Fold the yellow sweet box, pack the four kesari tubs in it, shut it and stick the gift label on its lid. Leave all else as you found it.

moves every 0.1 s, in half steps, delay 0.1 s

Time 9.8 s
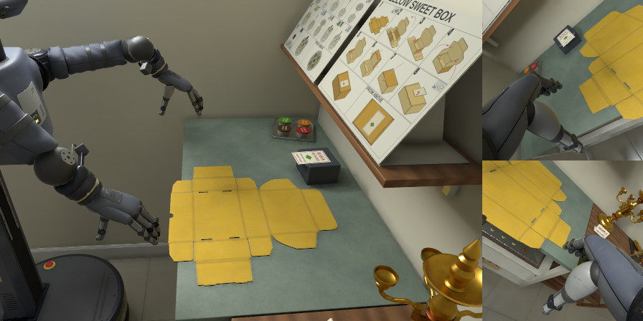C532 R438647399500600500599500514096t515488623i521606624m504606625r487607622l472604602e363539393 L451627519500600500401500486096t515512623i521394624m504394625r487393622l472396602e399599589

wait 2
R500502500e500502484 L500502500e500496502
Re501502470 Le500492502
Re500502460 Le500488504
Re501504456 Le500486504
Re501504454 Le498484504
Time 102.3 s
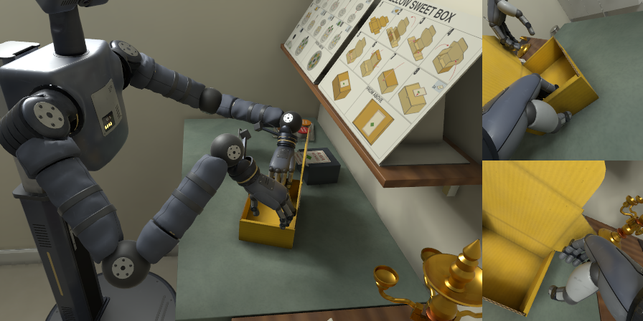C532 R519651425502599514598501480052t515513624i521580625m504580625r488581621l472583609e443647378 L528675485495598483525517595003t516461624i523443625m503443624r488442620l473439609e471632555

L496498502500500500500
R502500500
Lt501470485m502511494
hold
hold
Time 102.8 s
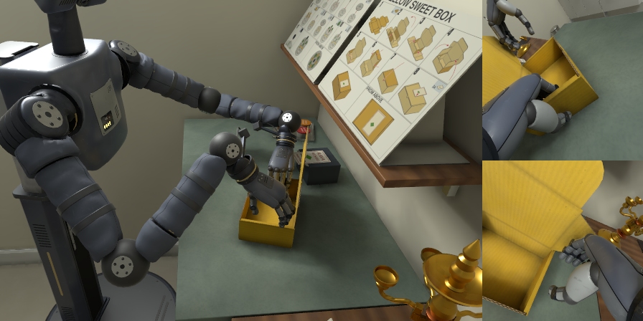C532 R519651426502599513598500480052t515513624i521580625m504580625r488581621l472583609e443647378 L527675485495598483525517595003t516462624i523443625m504443624r488442620l473439609e471632555

R485474476527500495500t500502500i500498500m500499500r500498500l500498500 Lt500472487i497516493
R476452447553500490500t500510500i500490500m500490500r500490500l500490500 Lt500487495i498507497m500505497
R486444426566500487500t500512500i500488500m500488500r500488500l500488500 Lt500501500i501500500m499500500r500499500
R507446422570498488500t500511500i500490500m500489500r500489500l500490500 L498496498500498500500t500501500i502498500m500498500r500498500l500498500
R532446431572498488500t501508498i500496499m500499499 L502484500500492500500t500502500i501497500m500497500r500496500l500496500
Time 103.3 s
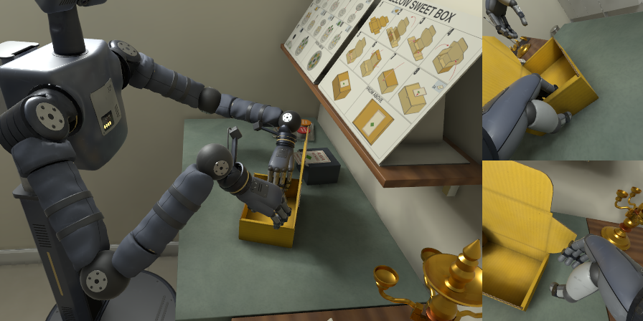C532 R516640415509586550598501480032t515523624i521570625m504570625r488571621l472572609e429651370 L527675485495598483525517595007t516464624i522442625m504443624r488442620l473439609e471632555

R549450443570500488500t500501500i500498500m500498500r500498500 L504468502500486500500t500503499i501496500m500496500r500495500l500495500
R557456462566502487500t500505499i500496499m500498500 L502458502504490498500t500509500i500492501m500492501r500492501l500492500
R555466480558500488500t501517496i500490498m500494499 L500454500506496499500t499508500i499494500m500492501r500495501l500495500
R545478497545500491500t500501500i500499500m501500500 L500450500500500500500m500495501r499496501
R533490510533500494500t501509497i500496499m500497499 L501450506494500501500i499499500
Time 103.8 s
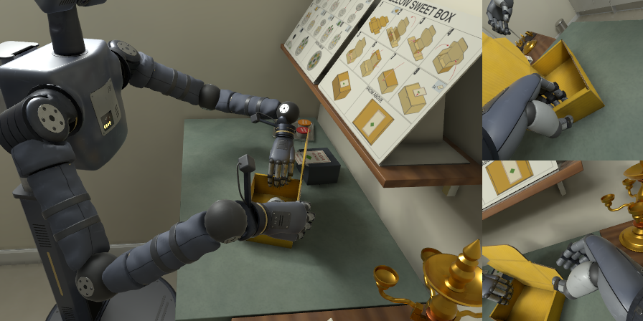C532 R529627406516541590598501482011t516537622i521561624m504565624r488567621l472569609e433654378 L527665485497599486518515597024t515472624i522434625m504433625r488434621l473431609e471628558

R517498512516502498500t499490503i500506502m500501501 L504466521488500503500
L505484529484500502500
R498500502500500500500 L502496522
R498500500i500501500 L501500508
Rt500499500
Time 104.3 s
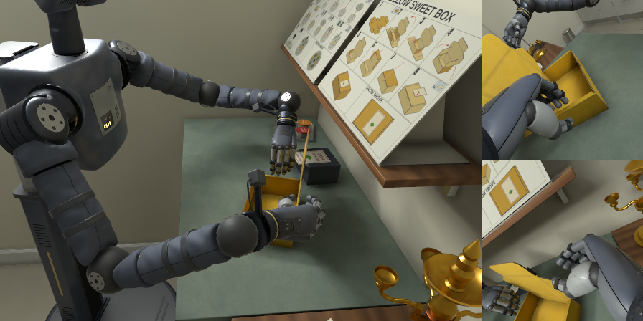C532 R532626408517531594598501482023t515528625i521566626m504566625r488567621l472569609e434655380 L528659490496597476518524595025t515473624i522433625m504432625r487432621l473431609e470628561

hold
hold
hold
hold
hold
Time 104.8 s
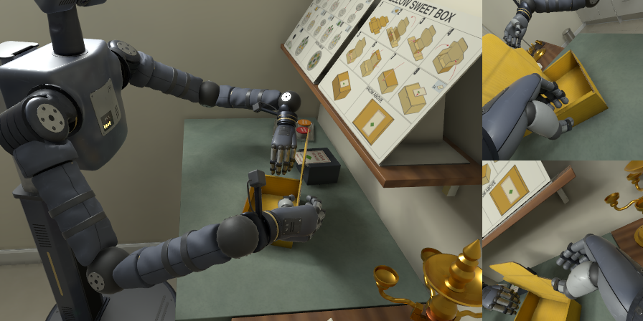C532 R532626407517531593598501482023t515527625i521566625m504566625r488567621l472569609e434654380 L528659490496597477518524595025t515473624i522433625m504432625r487432621l473431609e470628561

R500500500
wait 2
L502504502
L504510502500502502500
L504516502
L502518502
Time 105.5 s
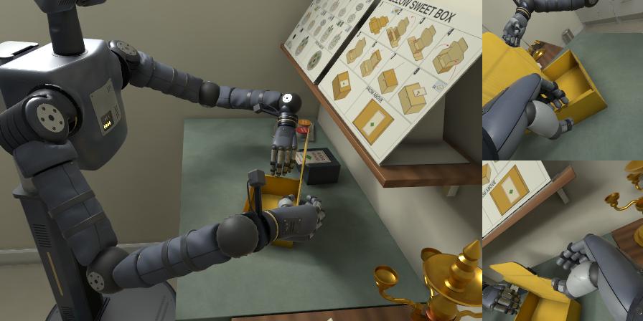C532 R532626407517531593598501482023t515527625i521566625m504566625r488567621l472569609e434654380 L529661490495597476519524595025t515473624i522433625m504432625r487432621l473431609e470629560

L500520502
L498526502
L500534502502500500500
L500542504i499499500m500500502
L500540504
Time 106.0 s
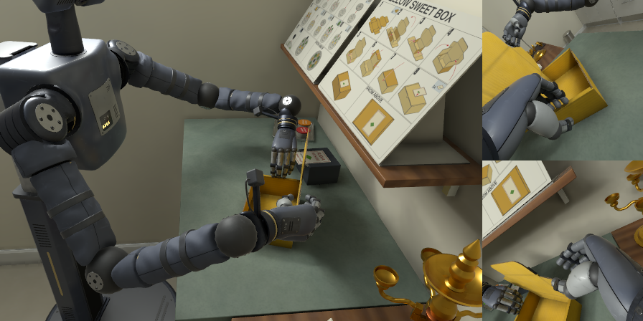C532 R532625407517531594598501482023t515527625i521566625m504566625r488567621l472569609e433654380 L528662489496596474519526594025t515473624i521433625m504433623r487432621l473431609e470630559

hold
Lm500500504
R506502501 Lm500500505
Li500499501
Lm500499505
L501536506m500499505
L501524506m500498505
L501506506i501499500m500498505
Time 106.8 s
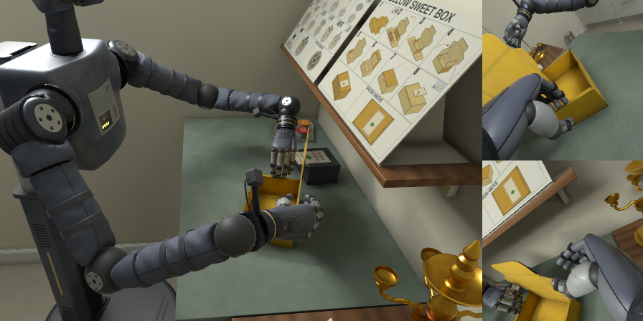C532 R531625407517531594598501482023t515527625i521566625m504566625r488567621l472569609e433655380 L528662490497596473519527594026t515473624i521433626m504433624r487432621l473431609e470630560

L501486508e505482509
L500466514t500504500i500497499m500495502r500496500l500496501
L498458536504494498500t500513500i500489499m500487499r500488500l500488500
L493468564505486494500t500520501i500481500m500485498r500480500l500480500
L490486593507480493500t500517500i500483500m500487497r500483500
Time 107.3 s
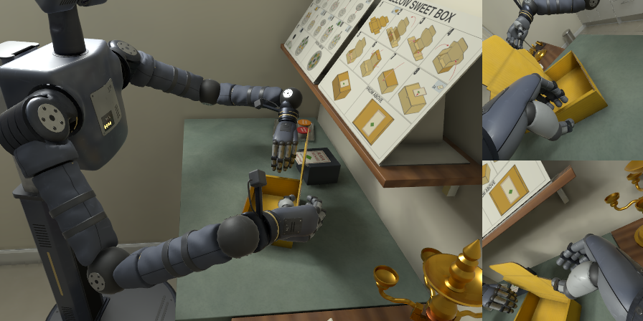C532 R532626407517531594598501482023t515527625i521566625m504566625r488567621l472569609e434654380 L529655496497597477516523596042t515481624i521425625m504423628r487424622l473422609e468626567

L489500614509478493500m500491498
L499504621509476493500l500498499
L511504620507474493500e451478563
L527498616507474493500e467474547
L540494613509476493500l500501500
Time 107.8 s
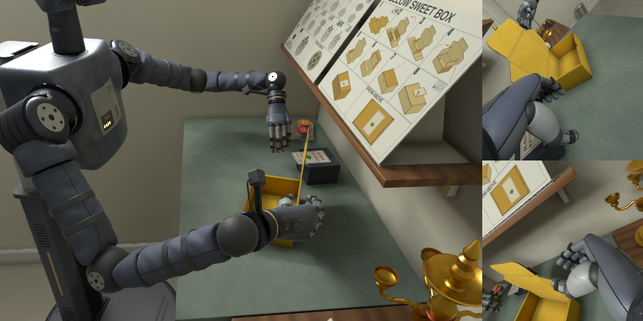C532 R532626408517531594598501482023t515527625i521566625m504566625r488567621l472569609e434654380 L529655527509598485495516599068t515495624i521411625m504412626r487411622l473409608e454621585

L542494613509476493500l500502501
L535500617509476491500
L527506618509476491500
L523508619509474491500l500499500
L519514619509474491500
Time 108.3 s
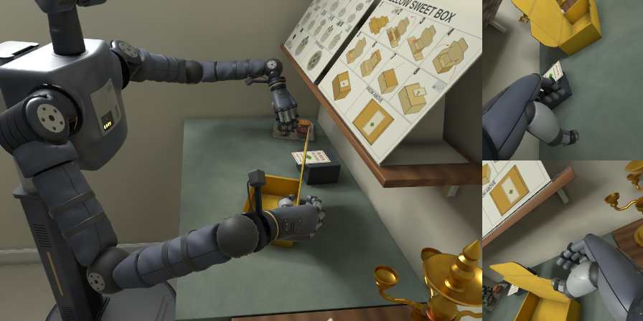C532 R532626408517531593598501482023t515527625i521566625m504566625r488567621l472569609e434654380 L540654559518598495474510596069t515495624i521411625m504411626r487411622l473411609e450617591

L515520616509476493500e484484516
L512530612509476493500
L509536600509478493500l500499500
L504528559507486495500
L502510518
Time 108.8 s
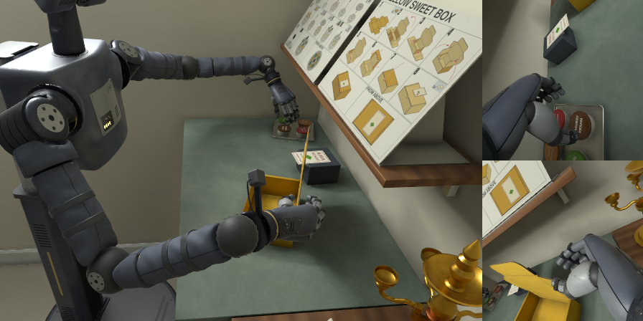C532 R532626408517531593598501482023t515527625i521566625m504566625r488567621l472569609e434654380 L543662589525597507454505589069t515495624i521411625m504411626r487411622l473409609e446616593

hold
hold
hold
hold
L504520500
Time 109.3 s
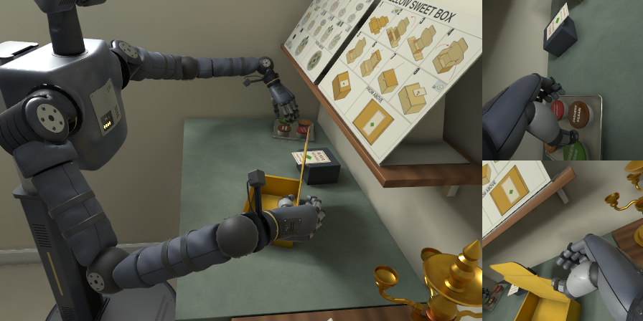C532 R532626407517531593598501482023t515527625i521566625m504566625r488567621l472569609e434654380 L544662589525596508453505588069t515495624i521411625m504411626r487411622l473409608e446616593

L508540501500502500500
L506548499
L504544500
L500536500
L498528500
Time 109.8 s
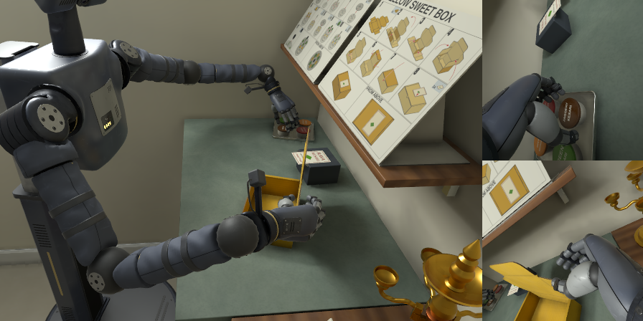C532 R532626408517531593598501482023t515527625i521566625m504566625r488567621l472569609e434654380 L545672590525596508454505589069t515495624i521411625m504411626r487411622l473409608e449620590

L498514500
L500504500
hold
Lt500490500i500509500m500508499r500508500l500510501
Lt500487500i500513500m500512499r500512500l500513501
Lt500488500i500512500m500512500r500512500l500511500
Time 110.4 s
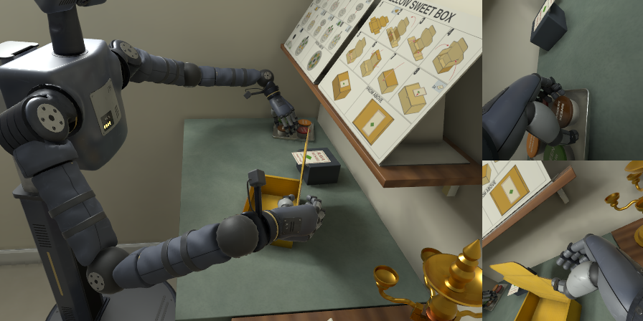C532 R532626408517531593598501482023t515527625i521566625m504566625r488567621l472569609e434654380 L545675589525596508454505589059t515490624i521416625m504416625r487415622l473415610e449621589

Lt500497500i500501500m500500501r500506500l500503499
Lt500494500i500499500m500499500
Lt501491499i500501500m500500499
L500492500t500493499i500503500m500502499
L500482500t500492499i500507499m500506499r500503500l499503500
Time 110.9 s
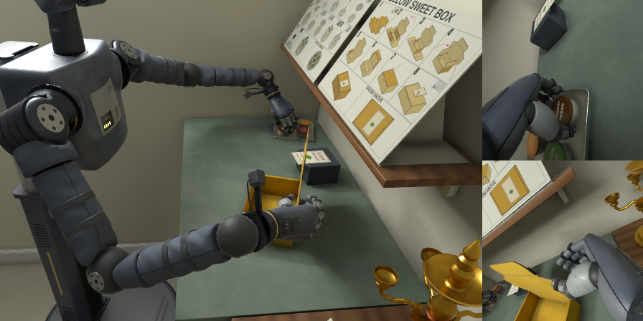C532 R532626408517531593598501482023t515527625i521566625m504566625r488567621l472569609e434654380 L545675589525596508454505589048t515483624i521421625m504418625r487424622l473421609e449621589

L500466500i500508499m500507499
L500448500t500492499
L498450500t500491499
L498474500t500490499i499505500m500504499
hold
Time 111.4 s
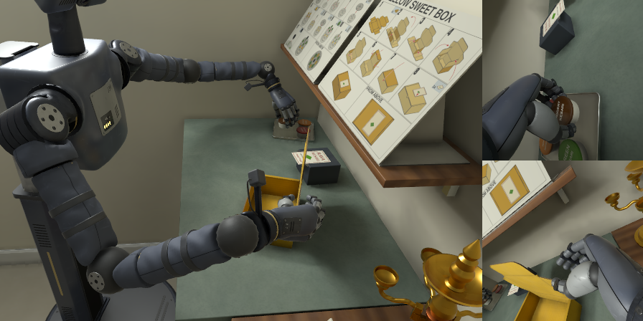C532 R532626407517531593598501482023t515527625i521566625m504566625r488567621l472569609e434654380 L545665589525596508454505589047t515484624i521423625m504421625r487426622l472424609e448617592

hold
hold
hold
L495476451500510500500
L493458403500520500500e493492507
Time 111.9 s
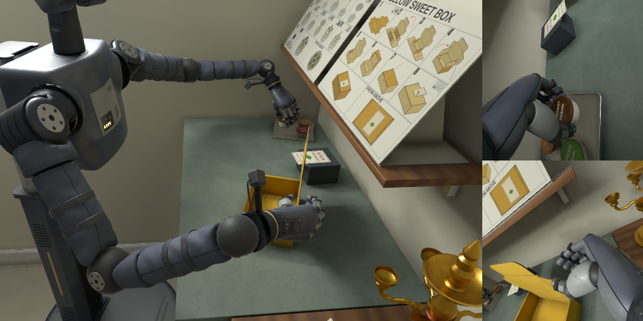C532 R532626408517531593598501482023t515527625i521566625m504566625r488567621l472569609e434654380 L545665589525596508455505589047t515484624i521423625m504421625r487426622l472424609e448617592

L489458378500524500500e498494504
L486470372500526500500e507504495
L484478371500526500500e513508489
L482482371498524500500e518508486
L480484371498524500500
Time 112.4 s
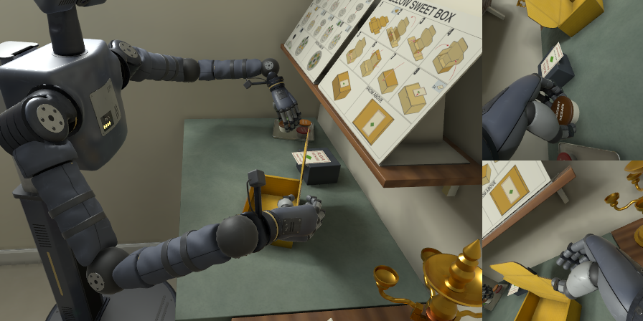C532 R532626407517531594598501482023t515527625i521566625m504566625r488567621l472569609e434655380 L541656555527596502476504597047t515484624i521423625m504421625r487426622l472424609e450618591

L478484371498526502500
L474486370500526502500
L472488372500524500500
L468488374498524500500
L464490375498526500500e535510460
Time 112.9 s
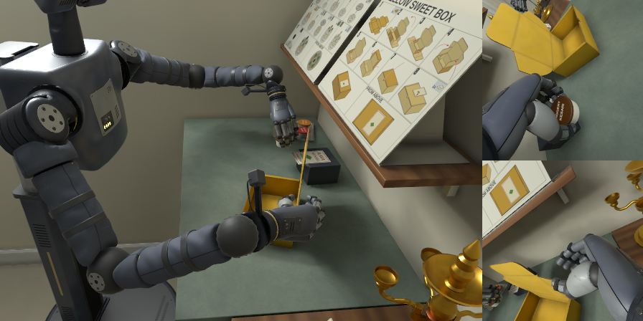C532 R532626407517531593598501482023t515527625i521566625m504566625r488567621l472569609e434655380 L534652519526596496499505600047t515484624i521423625m504421625r487426622l472424609e458622581

L462494375500526500500
L462496375500524500500
L472506374498524500500
R500500500 L488514374498524500500
L508524378500524500500t499490498i500505499m501504499
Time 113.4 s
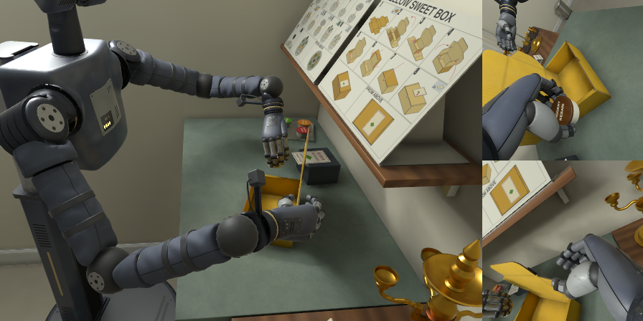C532 R532626408517531593598501482023t515527625i521566625m504566625r488567621l472569609e434655380 L525652485524596489523505597047t515484624i521423625m504421625r487426622l472424609e470626564

L523532386500524500500
L524538408500520500500
L520540432498516500500
L513538459498512498500
L508536481498508498500
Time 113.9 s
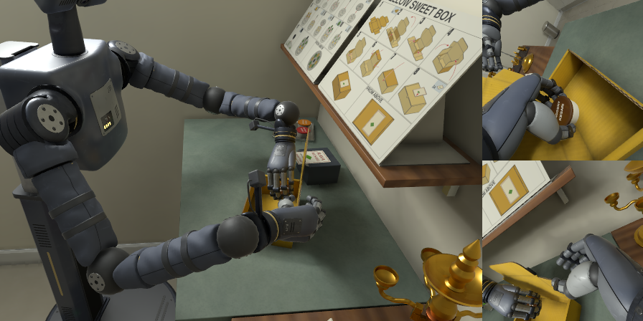C532 R532626407517531593598501482023t515527625i521566625m504566625r488567621l472569609e434655380 L530662459521597485541505591047t514484624i521423625m504421625r487426622l472424609e478628540

L503538494
L500542498
L500540500e496510500
L500532500
L500522502
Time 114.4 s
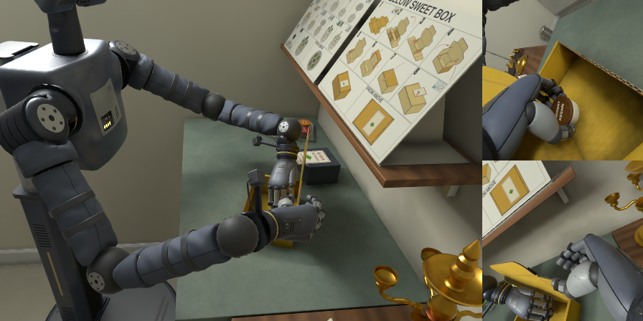C532 R532626408517531594598501482023t515527625i521566625m504566625r488567621l472569609e434655380 L531672458521596484543505590047t514484624i521423625m504421625r487426622l472424609e476631538

L498514500t500493500i500504500m500503500
L500506500t500498500i500501500m500501500
L500502500t500501500i500499500m500499500r500499500l500499500
Lt500502500i500498500m500498500r500497500l500497500
Lt500503500i500497500m500497500r500496500l500496500
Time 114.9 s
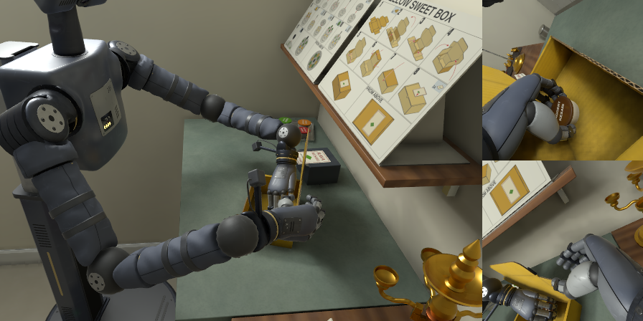C532 R532626408517531593598501482023t515527625i521566625m504566625r488567621l472569609e434655380 L531675458521596484543505590050t514486624i521422625m504420625r487425622l472424609e476632538

Lt500504500i500496500m500496500r500495500l500495500
Lt500509500i500491500m500491500r500487500l501488500
Li500492500m500493500l501490500
Lm500496500l501495500
Lt501502500i500498500l500498499
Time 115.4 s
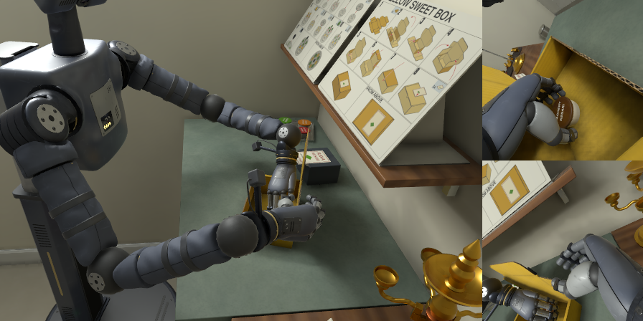C532 R532626408517531593598501482023t515527625i521566625m504566625r488567621l472569609e434655380 L531675458521596484543505590068t514494624i521412625m504411625r487411622l473410609e476632538

hold
hold
hold
L500482500
L500464500
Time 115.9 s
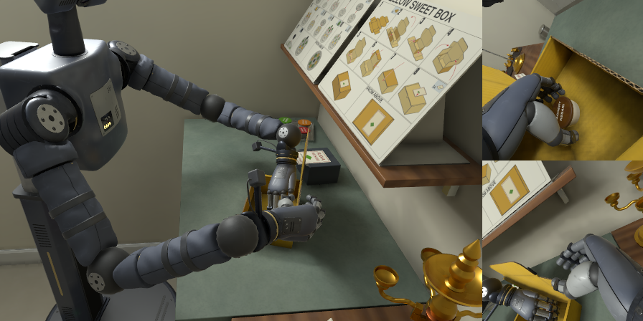C532 R532626408517531593598501482023t515527625i521566625m504566625r488567621l472569609e434655380 L531675458521596484543505590070t515496624i521411625m504411625r487410622l474412609e476631538

L500446500
L498438504l499497499
L498440522
L497448546
L495456578
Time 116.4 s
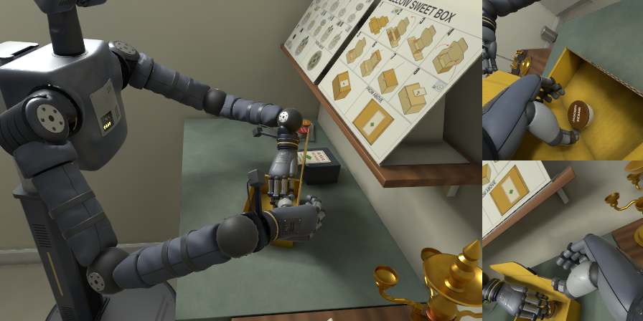C532 R532626407517531594598501482023t515527625i521566625m504566625r488567621l472569609e434655380 L530660461522596484543505590070t515496624i521411625m504411625r487410622l473412609e478626544

L492464608500494500500
L488476627500472502500e455494614
L489484634500450502500
L503498631500440500500
L522510627502438500500
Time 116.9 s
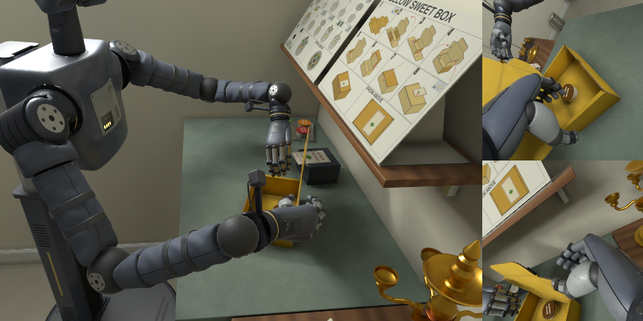C532 R532626408517531594598501482023t515527625i521566625m504566625r488567621l472569609e434655380 L529653492525596490518506598070t515496624i521411625m504411625r487410622l473412609e465625572

L543516623502438502500
L555514621500438500500
L557512621500438500500
L557508625500436500500
L555508625500436500500
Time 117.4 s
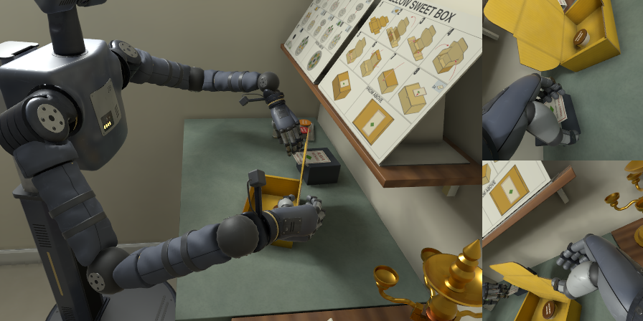C532 R532626408517531593598501482023t515527625i521566625m504566625r488567621l472569609e434655380 L541656527525597505460505592070t515496624i521411625m504411625r487410622l473412609e453622586

L555506625502438498500e488482519
L553508625502438500500e495484511
L552506627502440500500e502488504
L550506626500454498500
L546510626502468498500
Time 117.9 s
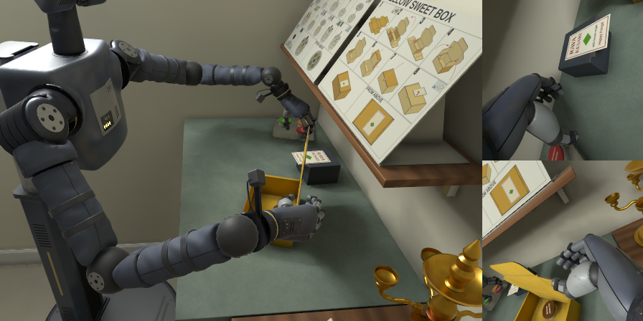C532 R532626408517531593598501482023t515527625i521566625m504566625r488567621l472569609e434655380 L556658562518597518417505555070t515496624i521411625m504411625r487410622l473412609e452619588

L541518617502484500500
L535522599
L520516557
L506506517
hold
